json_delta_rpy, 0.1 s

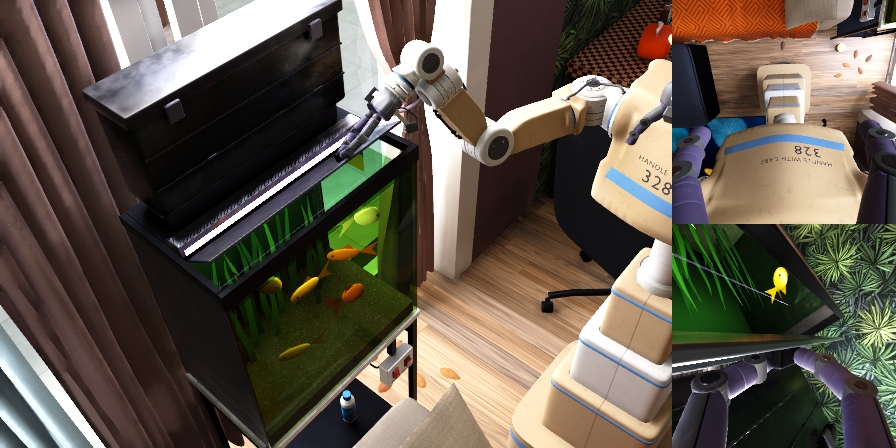R 609 -513 1472, 83 -17 -54, 47 74 48, 10, tips 0 -11 146, 0 16 146. L 284 -11 1504, 0 0 -100, 0 -100 0, 126, tips 0 75 146, 0 -74 147. Camera 1317 238 2279, -47 -54 -70, -69 72 -9

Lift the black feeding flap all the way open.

{"right": {"position": {"x": 0.1, "y": -5.4, "z": 4.4}, "rotation": {"roll": 4.0, "pitch": -1.1, "yaw": -1.2}, "grip": 0.00}}
